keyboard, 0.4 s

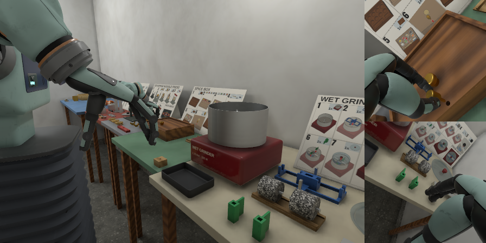R -101 103 294, 0 100 0, 95 0 32, 81, tips 13 -10 103, 18 89 104, 3 90 105. L -166 262 1116, 1 100 2, -81 2 -59, 3, tips 13 -29 104, 13 -50 105, 5 -38 53. Base. Camera 364, -1 24 97, 100 2 0

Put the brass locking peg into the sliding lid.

L> a1 f12 i1 x3
